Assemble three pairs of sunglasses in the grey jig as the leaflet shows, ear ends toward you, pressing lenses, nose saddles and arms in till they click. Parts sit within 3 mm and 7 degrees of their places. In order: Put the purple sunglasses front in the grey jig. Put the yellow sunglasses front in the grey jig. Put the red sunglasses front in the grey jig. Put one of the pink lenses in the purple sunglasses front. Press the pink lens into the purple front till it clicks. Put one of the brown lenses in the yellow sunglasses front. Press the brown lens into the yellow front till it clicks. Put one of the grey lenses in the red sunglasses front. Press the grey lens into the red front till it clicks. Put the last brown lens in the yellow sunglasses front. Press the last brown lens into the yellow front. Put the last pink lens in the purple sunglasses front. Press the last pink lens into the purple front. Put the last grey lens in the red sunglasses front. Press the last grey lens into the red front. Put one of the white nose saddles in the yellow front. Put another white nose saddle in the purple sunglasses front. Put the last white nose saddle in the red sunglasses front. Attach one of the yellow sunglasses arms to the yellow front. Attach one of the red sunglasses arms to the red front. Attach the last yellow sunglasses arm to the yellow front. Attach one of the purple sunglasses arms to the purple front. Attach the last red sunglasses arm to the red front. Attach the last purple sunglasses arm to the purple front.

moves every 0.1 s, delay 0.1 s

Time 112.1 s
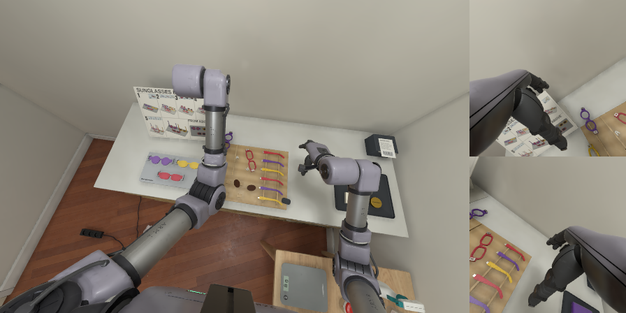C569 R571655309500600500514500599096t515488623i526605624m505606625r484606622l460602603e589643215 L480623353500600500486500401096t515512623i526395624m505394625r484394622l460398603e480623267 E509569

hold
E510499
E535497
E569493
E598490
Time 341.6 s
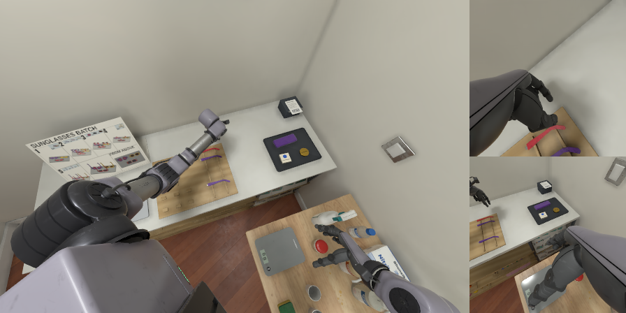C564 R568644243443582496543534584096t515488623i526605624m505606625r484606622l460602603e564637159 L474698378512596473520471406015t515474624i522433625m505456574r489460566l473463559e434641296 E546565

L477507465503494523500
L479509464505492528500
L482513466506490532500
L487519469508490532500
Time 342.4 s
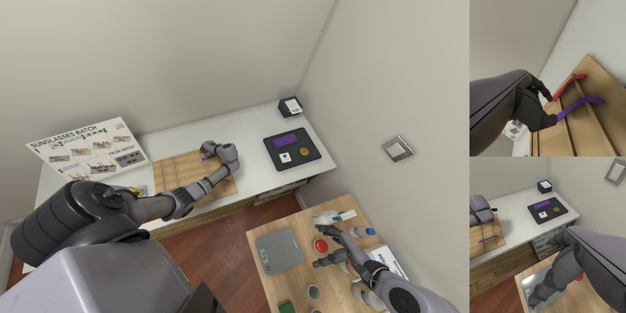C564 R568644243443582496543534584096t515488623i526605624m505606625r484606622l460602603e564637159 L458710353448584484548513413015t515474624i522433625m505456574r489460566l473463559e450649275 E546565

hold
hold
hold
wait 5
L498500500
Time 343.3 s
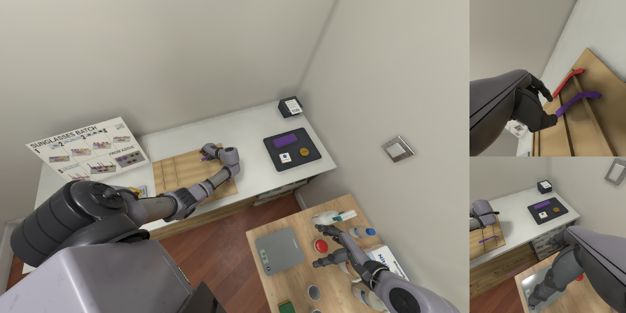C564 R568644243443582496543534584096t515488623i526605624m505606625r484606622l460602603e564637159 L458711352445582485548516414015t515474624i522433625m505456574r489460566l473463559e452648274 E546565

hold
hold
hold
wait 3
L500510500
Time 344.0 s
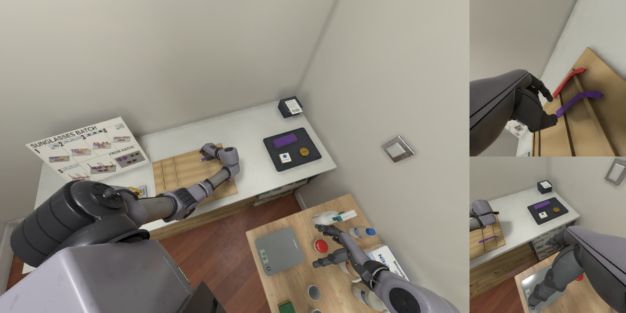C564 R568644243443582496543534584096t515488623i526605624m505606625r484606622l460602603e564637159 L457711352445582485548516414015t515474624i522433625m505456574r489460566l473463559e452649274 E546565

L500518500
L500518500500501501500
L501513501
L500507500
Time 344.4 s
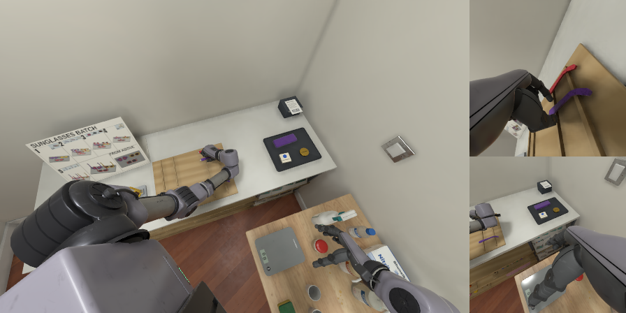C564 R568644243443582496543534584096t515488623i526605624m505606625r484606622l460602603e564637159 L457716352444582485548517414015t515474624i522433625m505456574r489460566l473463559e454648276 E546565

L500502500500500499500
L500500500
hold
Lt501498500i500501500
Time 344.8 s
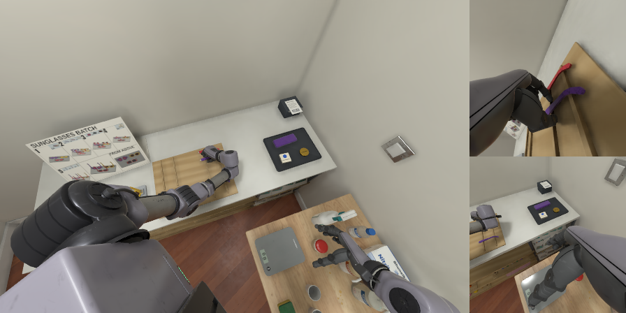C564 R568644243443582496543534584096t515488623i526605624m505606625r484606622l460602603e564637159 L458718352445582485548516414015t514474624i522433625m505456574r489460566l473463559e454648276 E546565

Lt501495500i500504500
hold
Lt500496500i500504500
Lt500496500i500504500
Li500504500
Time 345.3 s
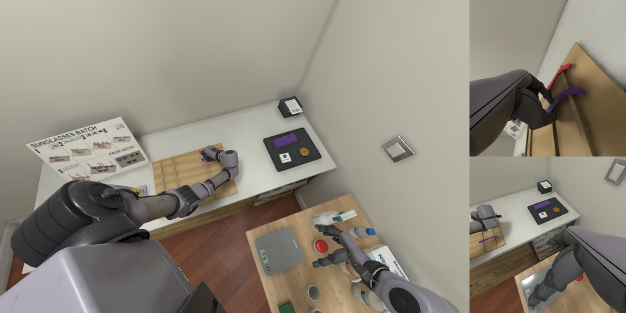C564 R568644243443582496543534584096t515488623i526605624m505606625r484606622l460602603e564637159 L458718352445582485548516414008t515469624i522437625m505456574r489460566l473463559e454648276 E546565

Lt500496500i500504500
Lt500496500i500504500
Lt500496500i500504500
Lt500498499i500503499
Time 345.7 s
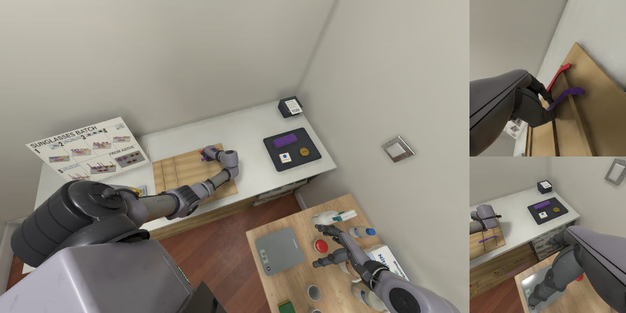C564 R568644243443582496543534584096t515488623i526605624m505606625r484606622l460602603e564637159 L458718352445582485548516414002t515466625i521441626m505456574r489460566l473463559e454648276 E546565

Lt501492497i499509496m500500498r500499498l500500498
Lt502486495i499514494m500500497r500500497
Lt502485495m500500497r500500497l500500497
Li499513495m500500497r500500497
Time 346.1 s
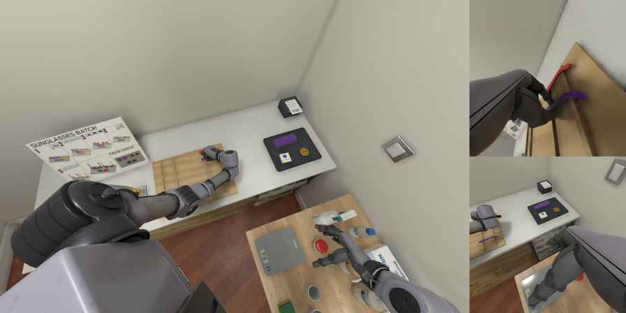C564 R568644243443582496543534584096t515488623i526605624m505606625r484606622l460602603e564637159 L458718352445582485548516414000t514465624i521443625m505456572r489460564l473463558e454648276 E546565

Lm500500497r500500497l500500498
Lt504486495m500500497r500500497l500500498
Li499514494m500500497r500500497l500500498
L500498500
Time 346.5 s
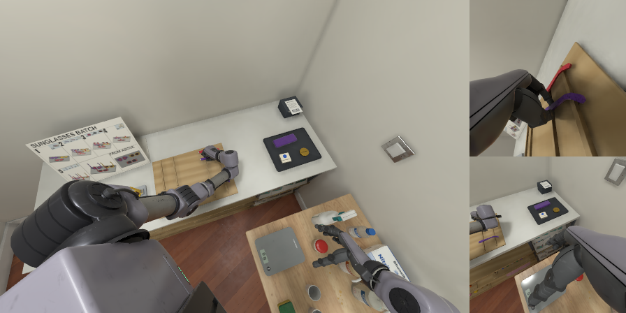C564 R568644243443582496543534584096t515488623i526605624m505606625r484606622l460602603e564637159 L458718352445582485548516414000t513464624i521443625m505456568r489460560l473463555e454648276 E546565

L500488500t504488496i499512495m500500497r500499498l500499498
L501476502499500498500t504489497m500500497r500499498l500499498
L506466512495503489500i499511496m500500497l500499498
L512461524491507478500t504489497m500499498r500499499
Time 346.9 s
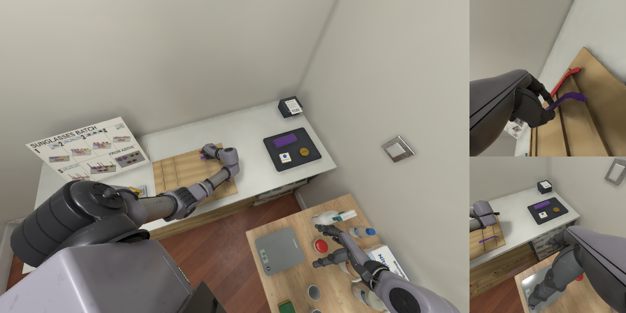C564 R568644243443582496543534584096t515488623i526605624m505606625r484606622l460602603e564637159 L458711352448584484548513413000t514465624i521443625m505456565r488459557l473462553e452648275 E546565

L517466531490510469500i499510496l500499499
L524474535490512463500t503489497m500499499r500499499
L531486536492512465500t503490497r500499499l500499499
L536494539495511468500
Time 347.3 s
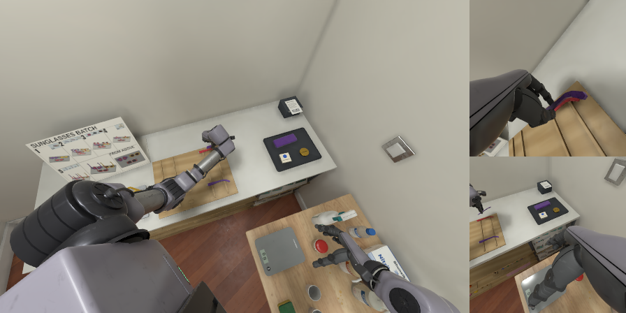C564 R568644243443582496543534584096t515488623i526605624m505606625r484606622l460602603e564637159 L468699366487596477532482407001t515465624i521443625m505455563r488458556l472461551e440647282 E546565

L531499532497507476500
L521500522498504484500
L511501511
hold
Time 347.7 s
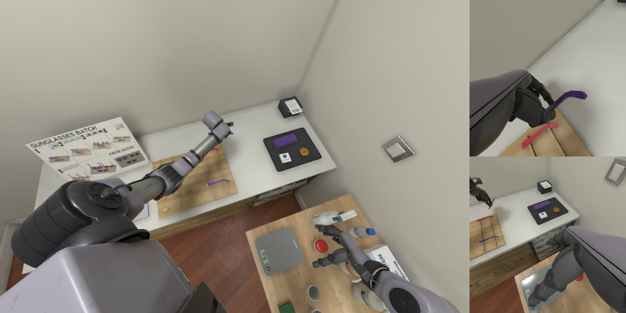C564 R568644243443582496543534584096t515488623i526605624m505606625r484606622l460602603e564637159 L480698377514595473515471406001t515465624i521443625m505455563r488457556l472460551e438642294 E546565

L501501500501499499500
hold
hold
B499500501
B494502507
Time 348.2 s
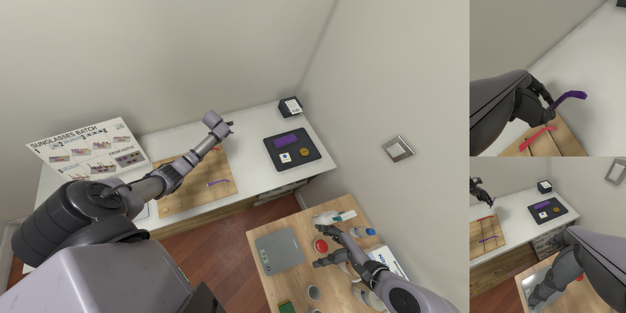C564 R568644243443582496543534584096t515488623i526605624m505606625r484606622l460602603e564637159 L481698378515595474515471405001t515465624i521443625m505455563r488457556l472460551e438642295 E546565

L499500500 B485504518
B475507531
B465510543
B455512554
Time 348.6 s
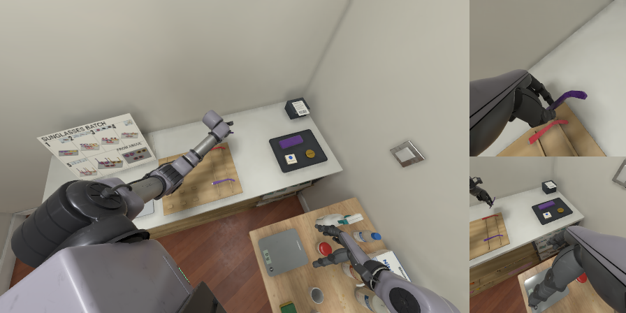C565 R566645240443582495543534584096t515488623i526605624m505606625r484606622l460602603e563638156 L479699374515595474516471406001t515465624i521443625m505455563r488457556l472460551e436643291 E545565

B448513563
B442514570
B439515574
B437515577
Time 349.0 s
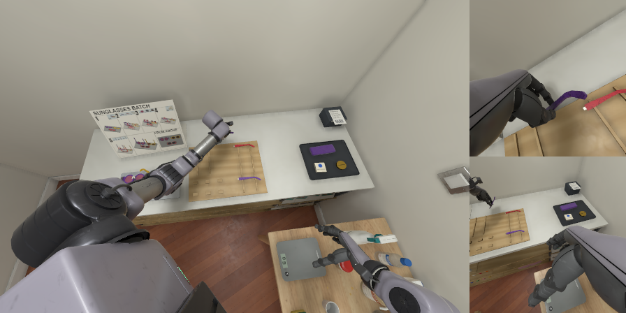C565 R564647244443582495542534584096t515488623i526605624m505606625r484606622l460602603e561641160 L475702378515595474517471406001t515465624i521443625m505455563r488457556l472460551e433646294 E546565

B438515576
B440514573
B444513568
B450512561
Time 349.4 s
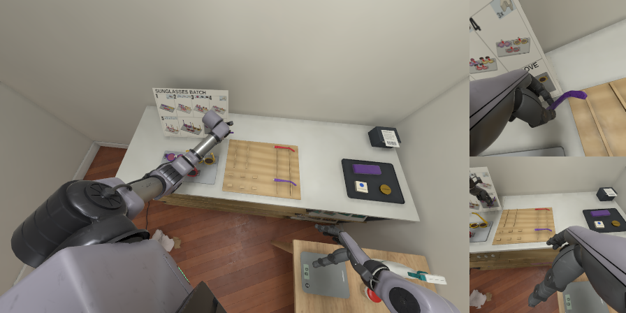C565 R563646239443582495542534584096t515488623i526605624m505606625r484606622l460602603e560640155 L475701373515595474516471406001t515465624i521443625m505455563r488457556l472460551e433644290 E546565

B459511551
B467509541
B477507529
B487504516
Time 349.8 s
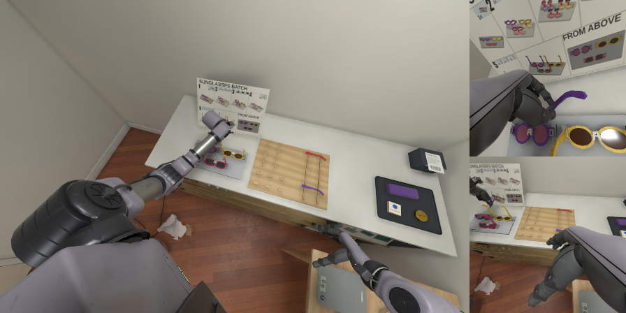C565 R565645240443582496543534583096t515488623i526605624m505606625r484606622l460602603e561638156 L478699375515595474515471405001t515465624i521443625m505455563r488457556l472460551e435643292 E546565

hold
hold
hold
hold
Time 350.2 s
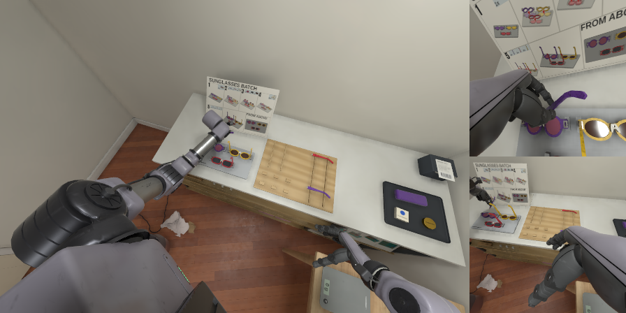C565 R566644238443582497545534582096t515488623i526605624m505606625r484606622l460602603e559637154 L482699375515595473513471405001t515465624i521443625m505455563r488457556l472460551e437642293 E546565

hold
hold
L498499496500500491500
L495498491500501481500
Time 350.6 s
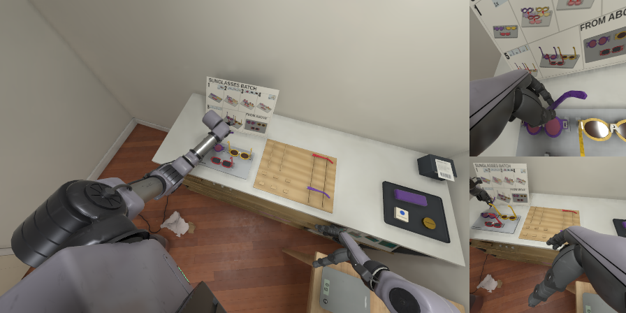C565 R565644238443582497545534582096t515488623i526605624m505606625r484606622l460602603e559637154 L482699375514595473513471405001t515465624i521443625m505455563r488457556l472460551e437642293 E546565

L492499488500502473500
L494502487501503465500
L495509487502503464500
L495516487502503466500
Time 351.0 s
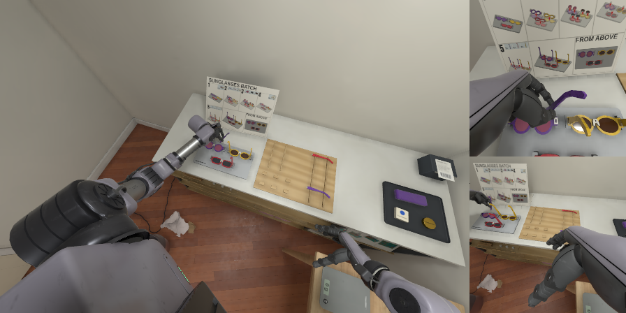C565 R565644238443582497545534582096t515488623i526605624m505606625r484606622l460602603e559637154 L481699371547584473499469405001t515465624i521443625m505455563r488457556l472460551e415641290 E546565

L497518490503501471500
L498514494503500479500
L499508497502500488500
hold
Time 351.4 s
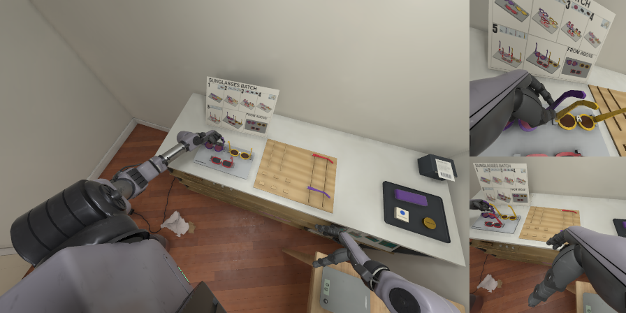C565 R565644238443582497545534582096t515488623i526605624m505606625r484606622l460602603e559637154 L482704366576559473485476404001t515465624i521443625m505455563r488457556l472460551e406638289 E546565

hold
hold
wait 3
Li499509497l500499500
hold
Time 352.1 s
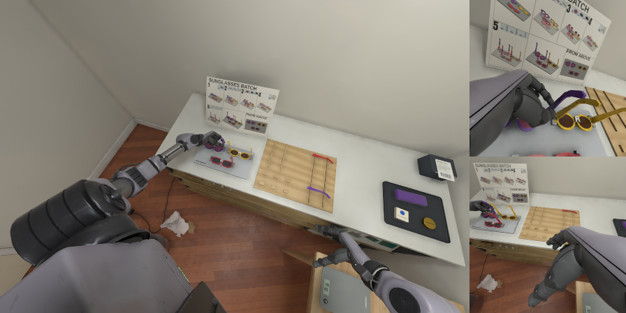C565 R565644238443582497545534582096t515488623i526605624m505606625r484606622l460602603e559637154 L481705366578556474484477404001t515465624i521443625m505455563r488457556l472460551e405637289 E546565

hold
hold
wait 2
L502500500
hold
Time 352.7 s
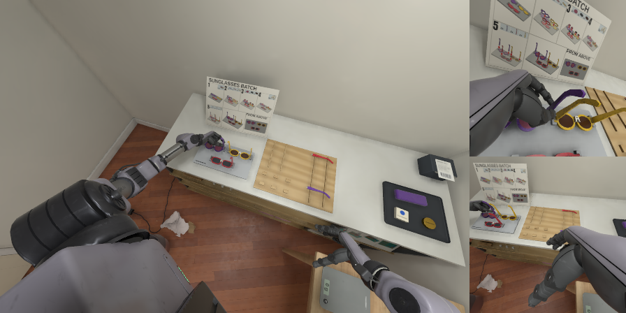C565 R565644238443582497545534582096t515488623i526605624m505606625r484606622l460602603e559637154 L481705366578556474484477404001t515465624i521442625m505455563r488457556l472459551e405637289 E546565

hold
hold
L500501500502499500500
L500503500503498500500
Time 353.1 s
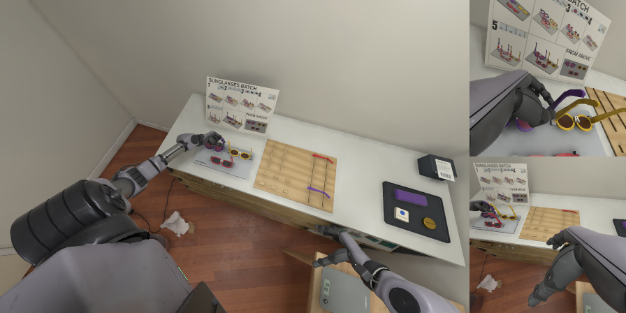C565 R565644238443582497545534582096t515488623i526605624m505606625r484606622l460602603e559637154 L482705366578556474484478404001t515465624i521442625m505455563r488457556l472459551e406637289 E546565

L500505499
L500506500
hold
hold
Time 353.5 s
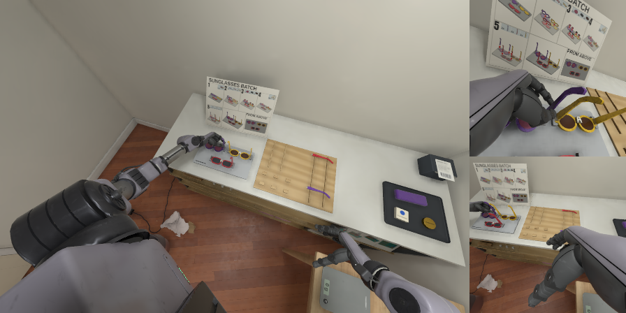C565 R565644238443582497545534582096t515488623i526605624m505606625r484606622l460602603e559637154 L482707366579557476486480403001t516465624i521442625m505455563r488457556l472459551e407638288 E546565

hold
hold
L500502500t502487495i499513495
L500504500t503479491i498521490m500500501r500500501l500501501
L500504499t504475489i498524488
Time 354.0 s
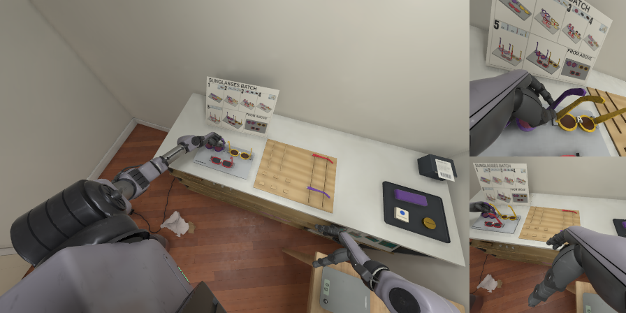C565 R565644238443582497545534582096t515488623i526605624m505606625r484606622l460602603e559637154 L482707366579557476486480403001t515464624i521442625m505455563r488457556l472459551e407638288 E546565

L500504499i498525488
L500506498m500500499l500500499
L500508497r500500499
L499509496
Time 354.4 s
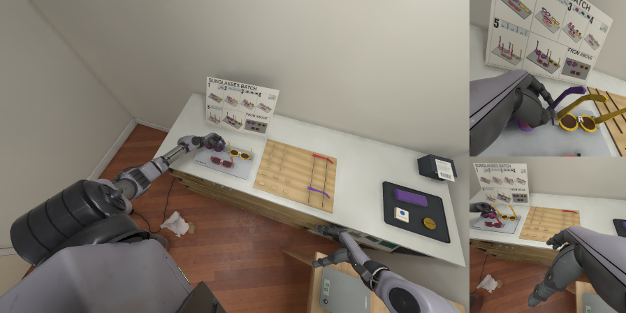C565 R565644238443582497545534582096t515488623i526605624m505606625r484606622l460602603e559637154 L482708366579556477486480403000t515464624i521443625m505455563r488457556l472460552e408639288 E546565

L498509495
hold
hold
L500505497
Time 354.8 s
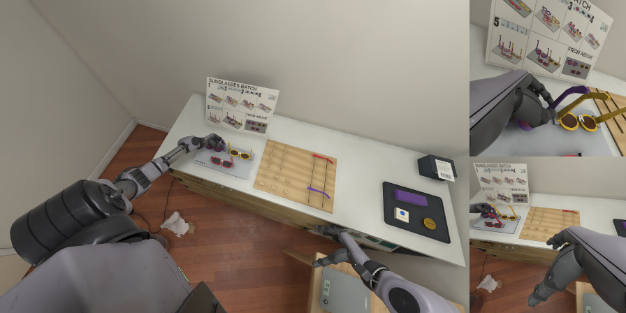C565 R565644238443582497545534582096t515488623i526605624m505606625r484606622l460602603e559638154 L482709366579556477485480403000t516464624i521443625m505455562r488457555l472460551e408639288 E546565

L500502498
L500500499
L500499500
L500499500
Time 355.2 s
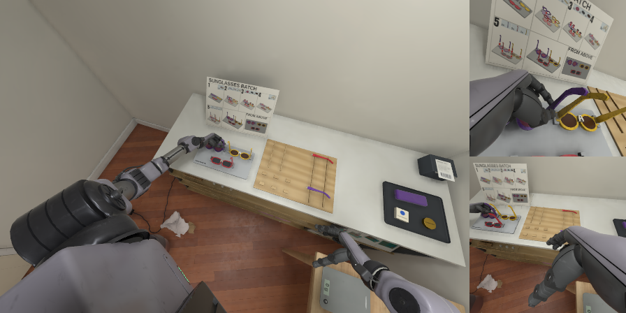C565 R565644238443582497545534582096t515488623i526605624m505606625r484606622l460602603e559638154 L482709366579556477486480403000t515464624i521443625m505455562r488457555l472460551e408639288 E546565

hold
hold
Lt502487496i499513495
L501499500t501500500i500501500
Lt500501500i500499500
